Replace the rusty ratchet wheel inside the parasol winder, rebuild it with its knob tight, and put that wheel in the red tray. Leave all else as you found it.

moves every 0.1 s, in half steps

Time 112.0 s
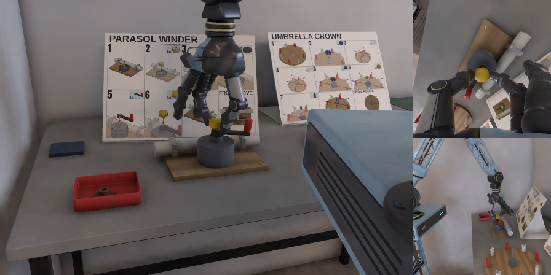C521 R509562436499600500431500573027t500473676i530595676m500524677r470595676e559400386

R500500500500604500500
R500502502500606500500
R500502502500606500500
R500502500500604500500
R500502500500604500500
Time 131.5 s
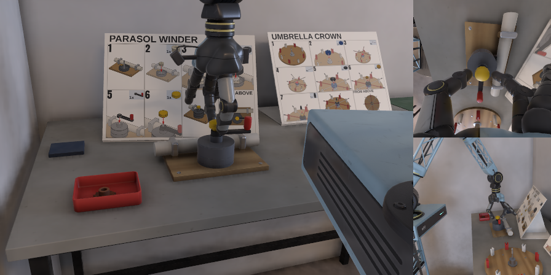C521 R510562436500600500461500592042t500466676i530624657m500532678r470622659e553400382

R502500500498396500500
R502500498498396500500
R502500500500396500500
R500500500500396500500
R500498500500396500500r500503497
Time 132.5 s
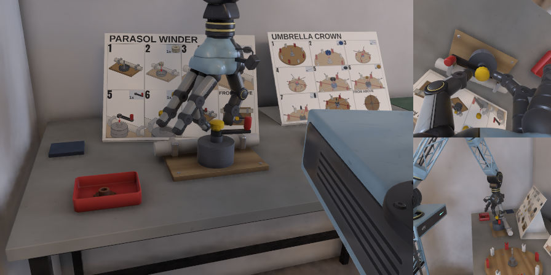C521 R510562436500600501428501430042t500466676i530624657m500532678r470622659e573404396

R502502500500400500500
R500500500500400500500
R500500498500400500500
R500500500500402500500
R500500500500404500500
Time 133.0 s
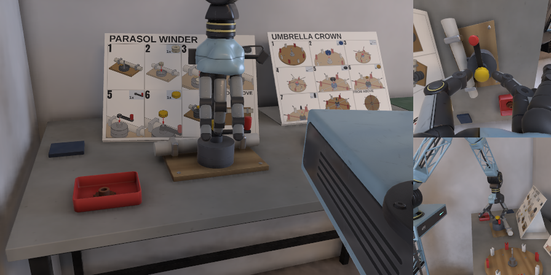C521 R510562436500600500512500401042t500466676i530624657m500532678r470622659e584410405

R500500500500404500500t500503500m500498500r500503498
R500500500500404500500t500505500m500496500
R500500500500410500500e544536534
R500500500500444500500t500505500m500496500
R502502500500480500500t500505500m500496500
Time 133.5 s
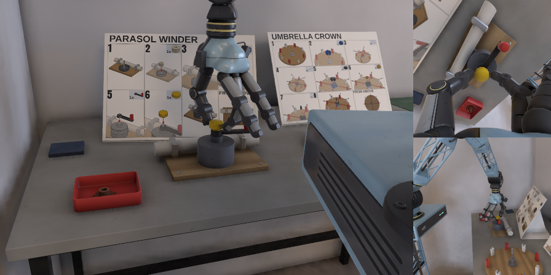C521 R510562436500600500573500432032t500471676i530624657m500527678r470624657e595417413

Rt500499500m500496500
R500500498m500496501
Rt500503499m500498499r500500501
R500500500500500500500t500508498i500495504m500493498r500495504
Rt500512497i500493506m500488496r500493506
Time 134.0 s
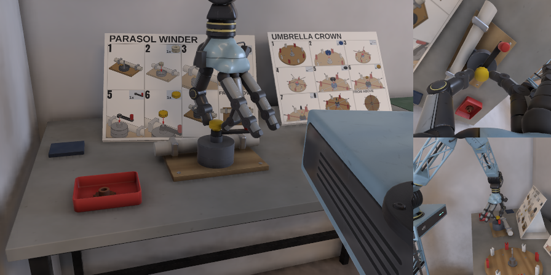C521 R510562436500600500573500432029t500472676i530622659m500525678r470621660e595417413

R500500500500506500500t500513496i500492506m500485495r500490508
R500500498500540500500t500514496i500492506m500482494r500493505
R500500498500576500500i500492506m500482493r500496503
R500500498500594500500t500514495i500492505m500481493r500499501
R500500500500598500500i500492505r500501500
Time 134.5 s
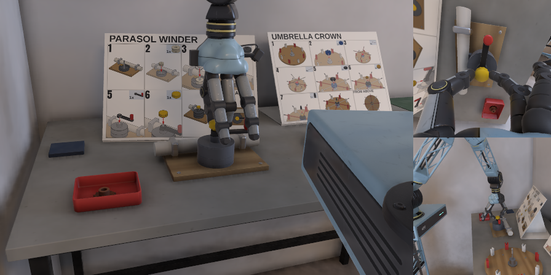C521 R510562436500600500527500404027t500473676i530609668m500524677r470608670e589413408

R500500500500598500500i500492505
R498500500500598500500t500514496i500492505r500499500
R500500500500600500500i500492504
R500500500500600500500i500491504
R500500502500600500500
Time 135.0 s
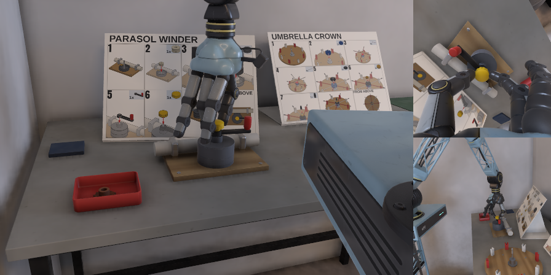C521 R510562436500600500440500420027t500474676i530597675m500524677r470602674e578406400

R500500502500602500500
R500500502500604500500
R500500502500604500500
R500500502500604500500
R500500502500606500500
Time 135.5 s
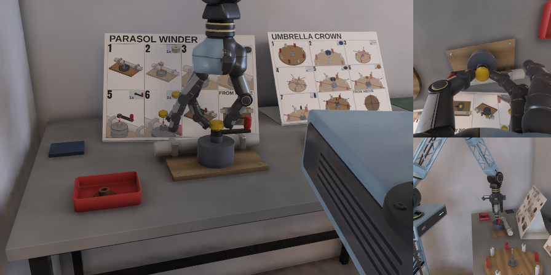C521 R510562436500600500400500503027t500474676i530595675m500525677r470602674e567402392

R500500502500606500500
R500500502500606500500
R502500502500604500500
R502500502500604500500
R502500502500606500500
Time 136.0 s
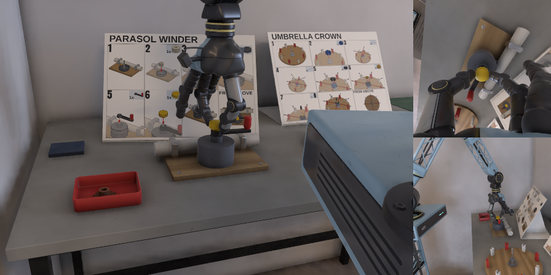C521 R510562436500600500446500584027t500474676i530595675m500524677r470602674e557400385

R502500502500606498500
R502500502500604498500
R502502500500604500500
R504502501500606500500
R504500501500606500500
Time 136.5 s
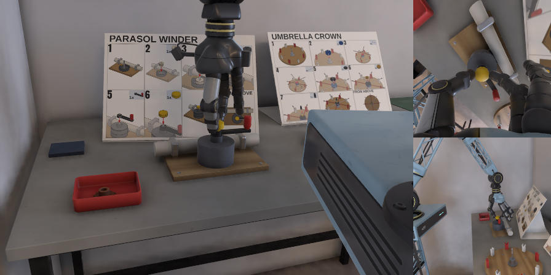C521 R510562437500600500540500592027t500474676i530595676m500524677r470602674e547400378

R504502501500606500500
R504502501500604500500
R502502498498604500500
R502502498498606498500
R502500498500606498500
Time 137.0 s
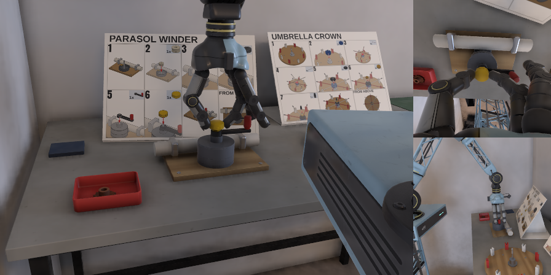C521 R510562437500600499598500518027t500473676i530595676m500524677r470602674e537401371

R502502498500604498500
R502502498500604500500
R502502498500606500500
R502502498500606500500
R500502500500604500500
